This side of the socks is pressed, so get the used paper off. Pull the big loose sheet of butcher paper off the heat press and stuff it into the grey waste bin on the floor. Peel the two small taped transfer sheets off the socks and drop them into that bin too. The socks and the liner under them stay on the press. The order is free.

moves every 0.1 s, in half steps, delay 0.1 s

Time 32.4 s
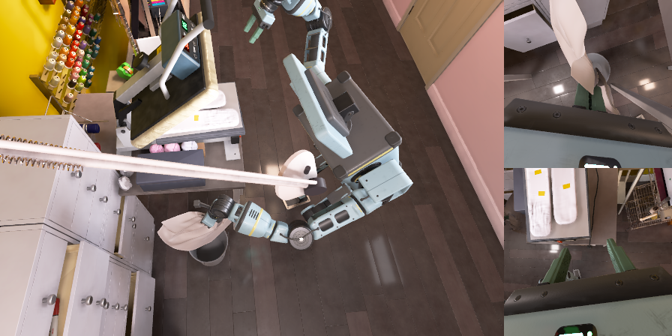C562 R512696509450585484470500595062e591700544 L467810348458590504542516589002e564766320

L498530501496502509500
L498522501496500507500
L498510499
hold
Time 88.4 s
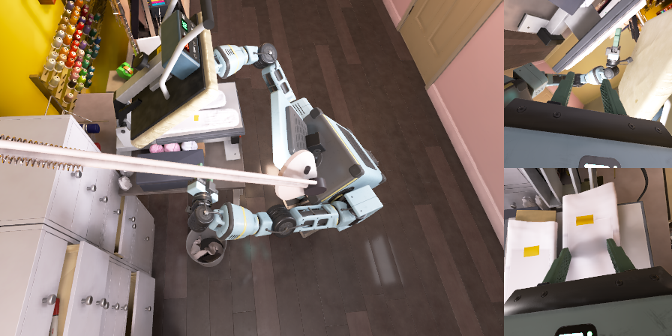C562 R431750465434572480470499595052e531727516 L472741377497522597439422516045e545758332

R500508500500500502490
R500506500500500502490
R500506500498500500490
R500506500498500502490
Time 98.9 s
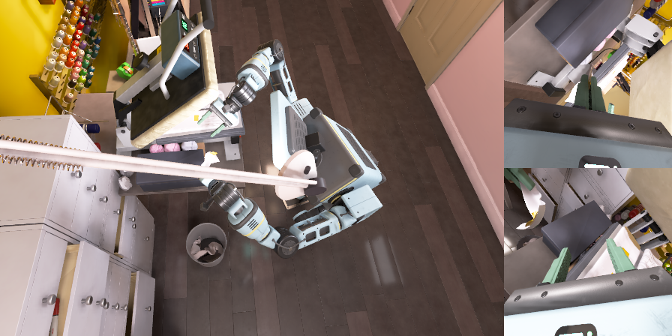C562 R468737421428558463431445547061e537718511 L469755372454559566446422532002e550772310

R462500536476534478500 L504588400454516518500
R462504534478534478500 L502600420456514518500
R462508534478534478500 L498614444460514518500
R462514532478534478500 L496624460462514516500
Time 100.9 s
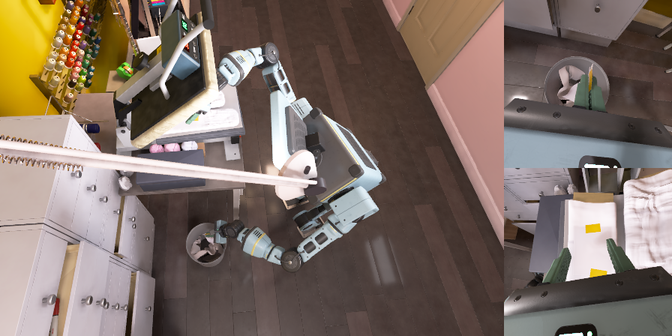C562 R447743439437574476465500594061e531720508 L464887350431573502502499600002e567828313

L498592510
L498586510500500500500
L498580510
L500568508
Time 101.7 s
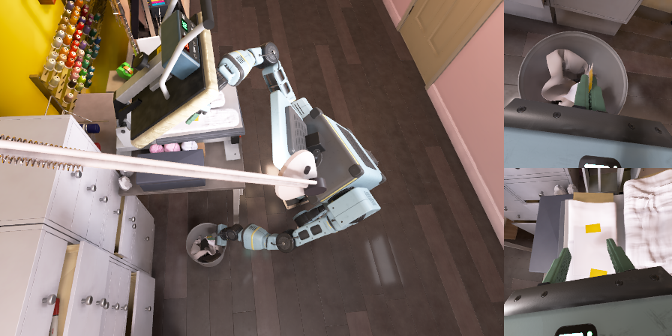C562 R447743439437574476465500594061e531720508 L464915353431572502502500600002e565836333

hold
R496508500 L500498502500500500520
R492518500 L500498500500500500540
R488526498 L500498500500500500532
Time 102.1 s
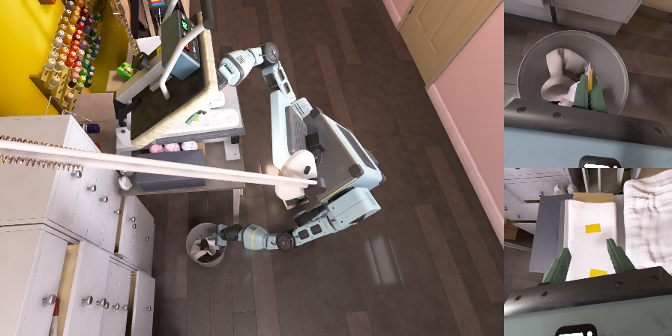C562 R447744439437574476465500594061e531720509 L464915353431572502502500600018e565836333

R488528498 L500498500500500500537
R494526500 L500496500
R498520500 L500496498
R500514500 L500496498
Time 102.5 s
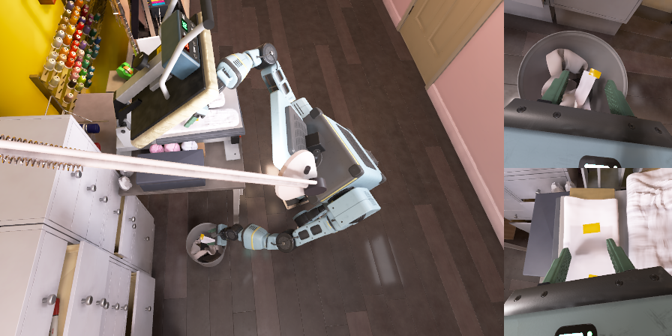C562 R445749439437574477465500594061e530721509 L464915353431572502502500600063e566836332

R500512500 L500492500
L502476496
L504456492e508490450
L508440486e512484436
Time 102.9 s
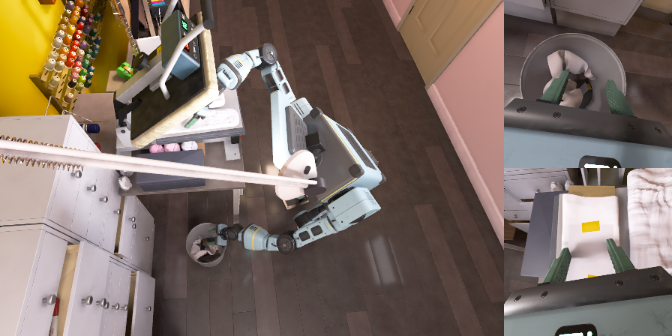C562 R445750439436573476465500594061e530722509 L464911352431572502502500600063e567835326

L510430486e514482436
L510436486e512482446
L508448490
L504472494
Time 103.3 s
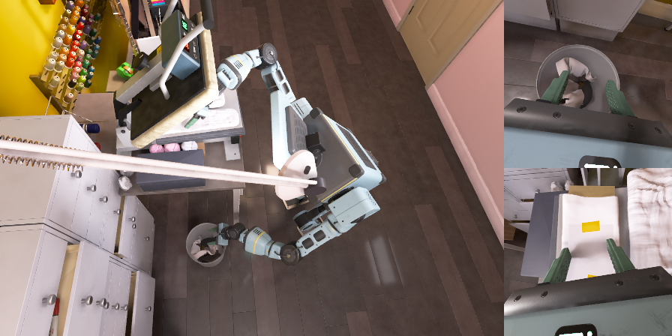C562 R445750439436573476465500594061e530722509 L466897349431572501502500600063e570831314

hold
hold
hold
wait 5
R500508500500500500490
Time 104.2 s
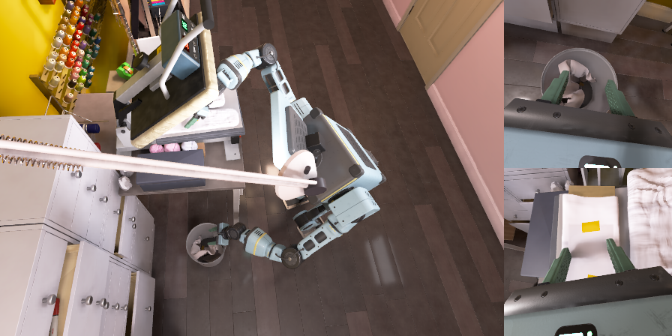C562 R445750439436573476465500594061e530722509 L467895349431572502502500600063e570831313

R500508500500500502490
R500508500500500502490
R502508500498500502490
R500508500498500502490
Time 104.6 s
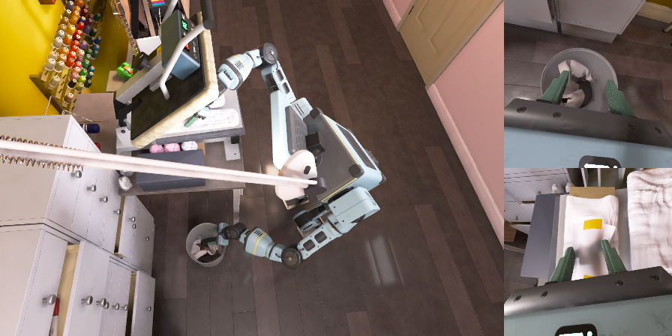C562 R445750439434571475465500594041e530722511 L467895349431572502502500600063e570831313

R500506500500500502490
R500506500500500502490 L498502500
R500506500498500502490
R500504502498500502490 L500500502
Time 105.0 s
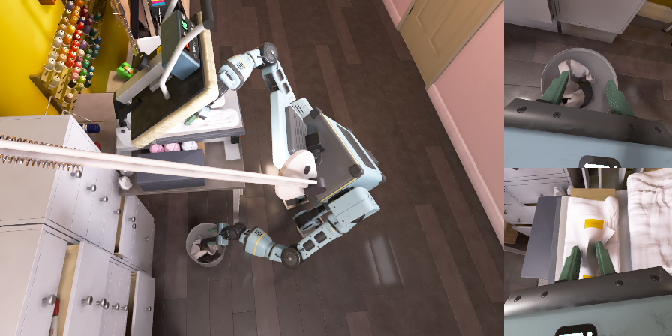C562 R445750439432569474465500594022e531723512 L466895349431572502502500600063e569831314

R498504502500502502490
R498498502498502506500
R500490502496500510500
R500486502496500512500
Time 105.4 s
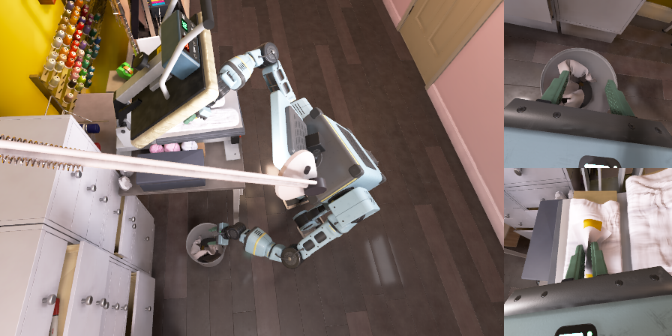C562 R445749439429565473465500594012e532723513 L466895349431572502502500600063e569831314

R500484500496500514494
R502488500496500512494
R500494500496500510495
R500496500498500508500
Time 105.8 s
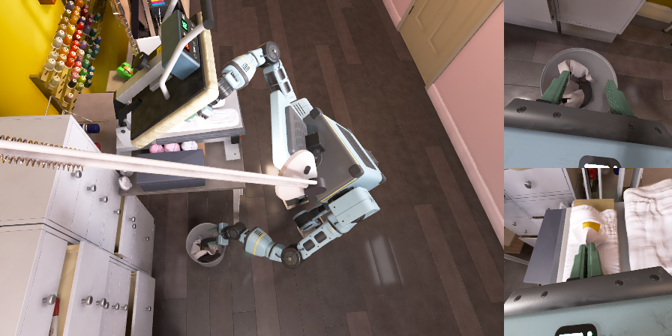C562 R445747439423557472465500594001e534724515 L466895349431572502502500600063e569831314

R500498500498500506500
R500498500496500506500
R500500500498500506500
hold
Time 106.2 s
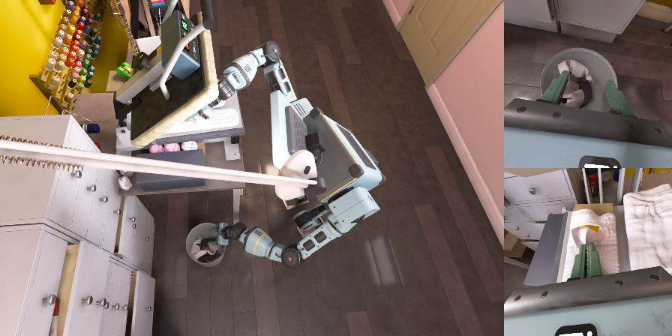C562 R445746439421553471465500594001e534725517 L466895349431572502502500600063e569831314

hold
R500498500498500502500 L500498500500500500496
R500496500498500504500 L500482498502500498500
R502494500498500506500 L500460496506498496497
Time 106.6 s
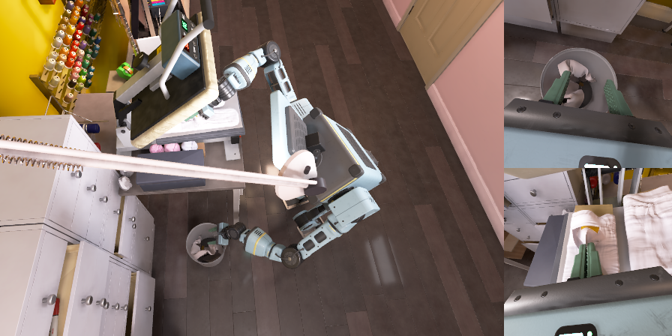C562 R445746439420552470465500594001e535725517 L466894349431573502502499600059e569830313

R504488500496500512500 L502428492512496496500
R504482502492500518500 L504400492516494494497
R504478502492500522500 L502382488518494492500e494448452
R506476502492500522500 L502378490520494490497e490442456
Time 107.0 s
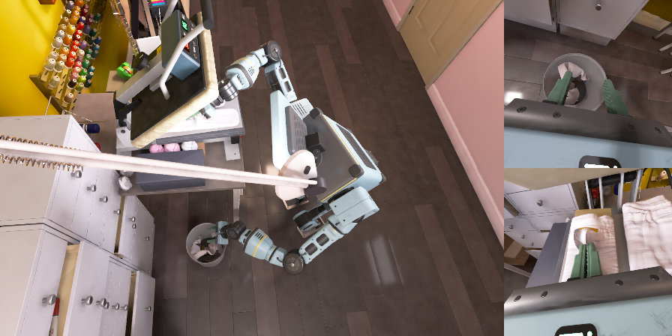C562 R446742439414540468465500594001e536727520 L467874347434575507497488599053e569823304

R506476502492500522500 L502378490520494490500e492444462
R508474504492500522500 L504376490520494490497e492446470
R510472504492500522500 L504376490520494490500e490446474
R510470504492500522500 L502378490520494490500e490448478
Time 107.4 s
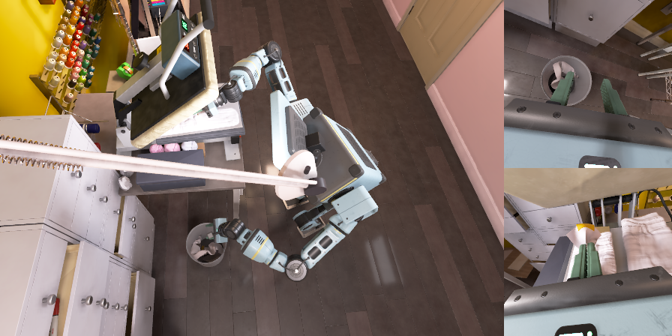C562 R448737440409524466465500594001e537732525 L468847345439578516491473596047e567811297

R510472504492500522500 L502384490520494492500e488450484
R510472506492500520500 L502392490518494492500
R508478504494500516500 L502420492514496494500
R504488502496500512500 L500448496508496496500
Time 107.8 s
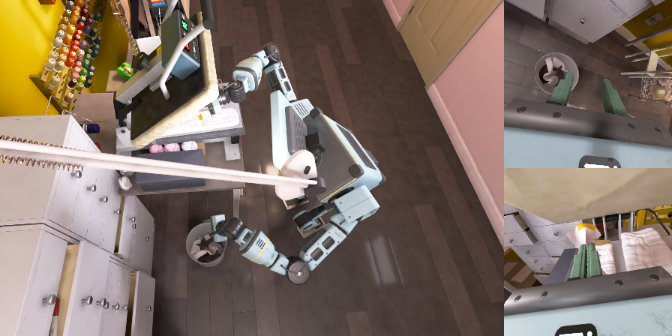C562 R451731441407510465465500594001e537737528 L468824343443578524485461591047e565801294

L500476498504498498500
L498490500
R498500500
L500502500
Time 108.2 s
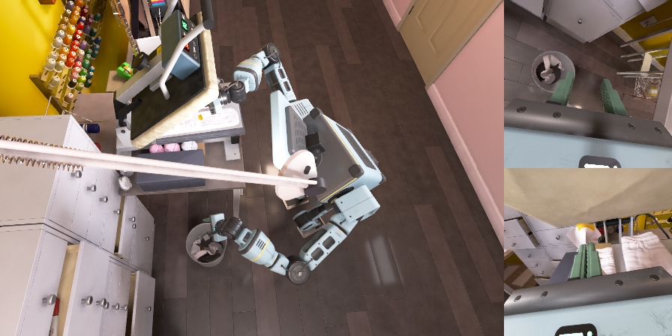C562 R451730441407507465465499594001e536737528 L468821343443578525484460590047e565800294

hold
hold
R502498500500500498500 L500488502504498498500
R506492496502500494500 L500468506510496494500
R514482490506500488500 L502434514518494492500
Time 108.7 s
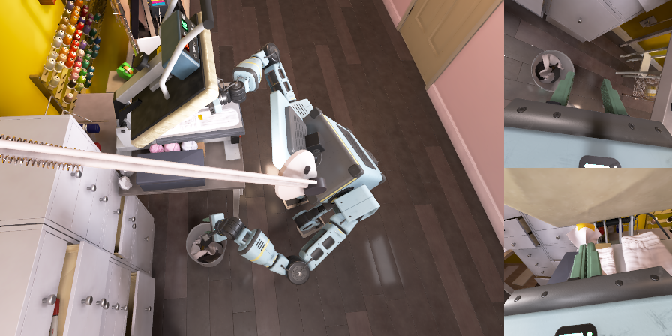C562 R451729441407510465465500594001e537736528 L468818344444579527482457588047e564798294

R520476484510500482500e534438472 L504402522528492488500
R524476478516496484500 L504380528536488484500
R524488470522490490500 L504370530538486482500
R520500466528484496500 L502366532540486482500
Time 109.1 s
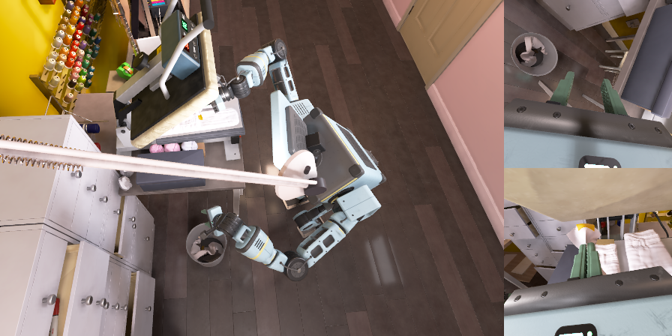C562 R456725436410523464462493592001e543725522 L469793349450576541469440573047e559788298

R518508462532480504500 L502364532540488482500
R518512460534478508500 L506370540540488482500
R518516462536478508500 L512376554540486484500
R518516462536478506500 L516384568540486482500
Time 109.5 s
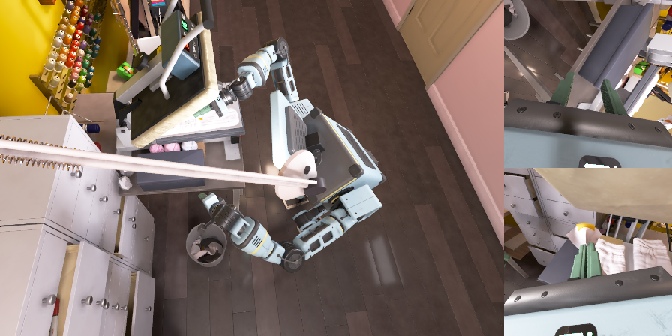C562 R460728427414530458449469580001e544720518 L470765359454567558454426549047e553775305

R518516462534478506500 L522390582542486482500
R518520462534478508500 L522402592542486482500
R516524464534476508500 L520412590540486484500
R516526466534476508500e476504490 L510436582532490488500
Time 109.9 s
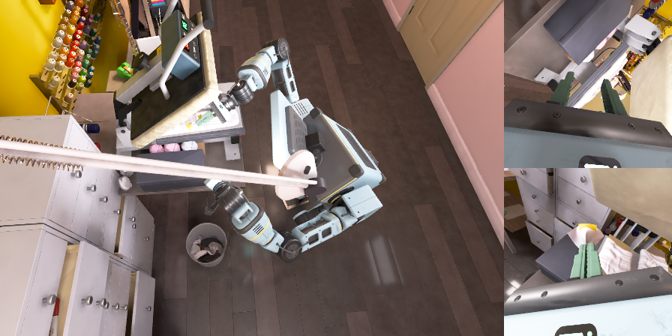C562 R464732419420537453440447560001e543717513 L475743378455553572439423519047e549767313

R516530470534478508500e472506490 L498466570520494492500
R514534470536478508500 L486492552510496494500
R516532470536478508500e484492480 L486504532
R516530470534478506500e474502482 L492508514502500500500
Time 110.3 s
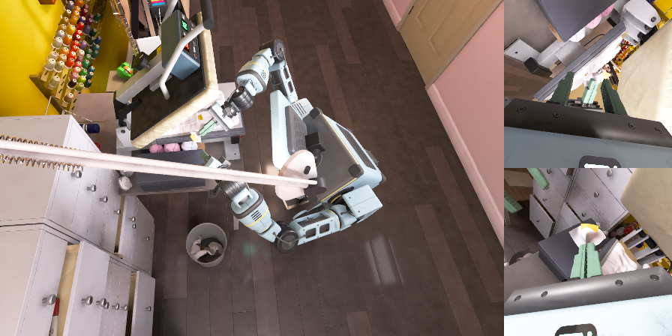C562 R467739412426545451436431533001e538717510 L473739389455548575435424510047e547765319

R514530472532480506500e474502482 L496506506
R510524478526484506500e480500482
R508516484518488504500e486500488
R504508492510492502500e490502494
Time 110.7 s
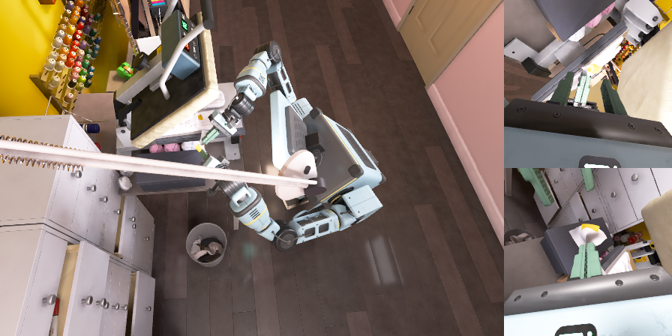C562 R469744408429552452436424511001e534717507 L473739390455548576435424509047e547766320

R502504496e494502498
hold
R500500500
L500500500500500500496
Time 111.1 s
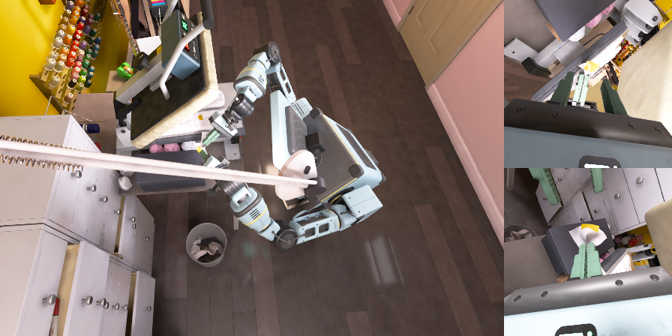C562 R470744407430553452436424509001e533717507 L473739390455548575436424510047e547766320

L496504506
L490510516500500500497
L486518526
L482520530
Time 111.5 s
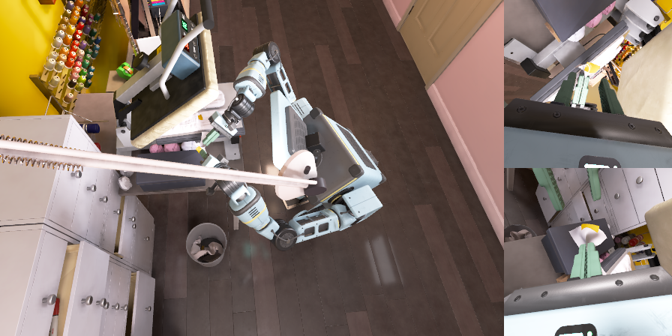C562 R470744407430553452436424509001e533717507 L471742393455548575436424510040e546767322

L484518528
L486516524500500500496
L488512522
L488512520
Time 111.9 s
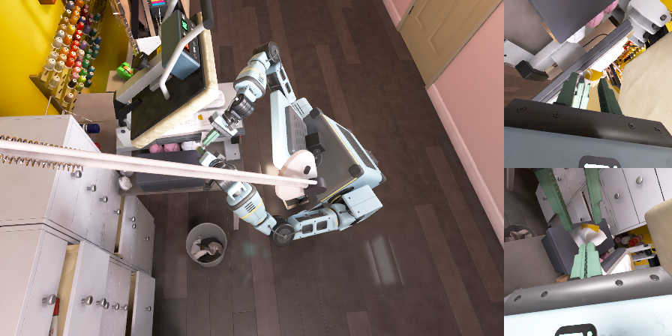C562 R470744407430553452436424509001e533717507 L468745399455548576436424510036e544767326

L488512518
L490510516
L494506510
L498504504500500500497
